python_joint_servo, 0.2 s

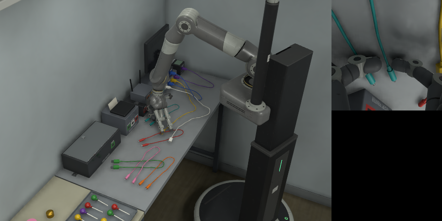R joints -30 61 -5 102 -134 -24 5, 512 262 5, -4 14 -99, -98 16 7, 15, tips 0 -20 157, 30 121 160, 0 18 160, -30 125 157. Torso joints 897. Base. Camera -971 1521 1523, 60 -54 -60, -66 -75 1
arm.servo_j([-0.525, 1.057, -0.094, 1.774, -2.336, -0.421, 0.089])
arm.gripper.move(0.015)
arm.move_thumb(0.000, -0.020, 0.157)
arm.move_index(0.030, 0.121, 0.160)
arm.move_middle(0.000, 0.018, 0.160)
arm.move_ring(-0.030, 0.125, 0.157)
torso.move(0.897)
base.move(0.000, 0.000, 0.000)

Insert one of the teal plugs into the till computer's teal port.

arm.servo_j([-0.525, 1.059, -0.094, 1.773, -2.336, -0.423, 0.089])
arm.gripper.move(0.006)
arm.move_thumb(0.000, -0.016, 0.157)
arm.move_index(0.030, 0.125, 0.157)
arm.move_middle(0.000, 0.013, 0.160)
arm.move_ring(-0.030, 0.125, 0.156)
